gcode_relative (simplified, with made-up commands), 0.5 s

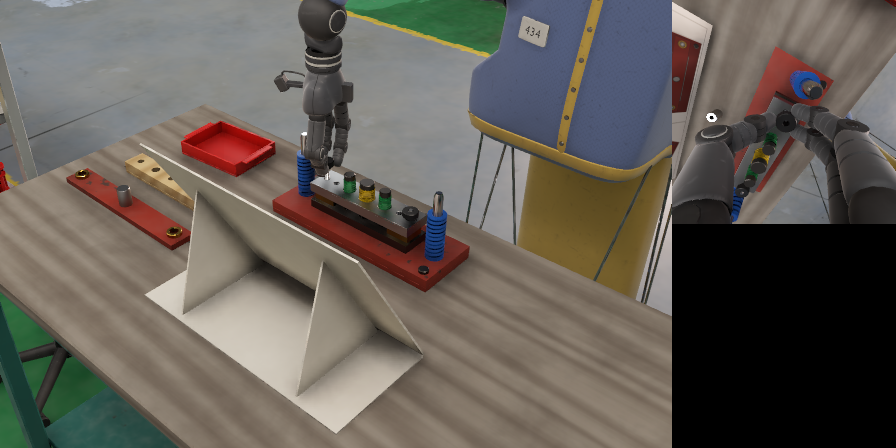R 555 -204 968, 0 0 -100, -90 -44 0, 17, tips 0 -21 176, 15 19 177, -15 19 178. Camera 1372 626 1651, -58 -57 -58, -70 72 -1

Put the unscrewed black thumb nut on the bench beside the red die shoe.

G91 G1 X15.5 Y-2.3 Z38.3 A0.1 B0.0 C-1.5 S2.4
M100 (thumb) 0.0 -1.4 1.6
M100 (index) 0.0 0.5 0.9
M100 (middle) 0.0 0.6 1.1
